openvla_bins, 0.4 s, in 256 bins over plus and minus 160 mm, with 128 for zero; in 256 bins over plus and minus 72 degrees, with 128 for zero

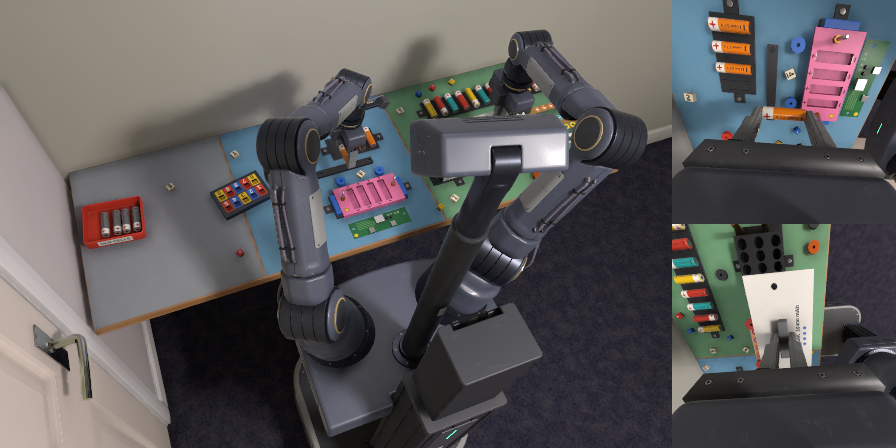R 393 -250 1339, -4 51 86, 35 81 -47, 13. L 25 -178 1385, -4 51 86, 35 81 -47, 62. Base. Camera 1202, 4 -51 -86

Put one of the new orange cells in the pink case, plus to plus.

128 128 128 128 128 128 1 142 188 120 128 128 128 116 128 128 128
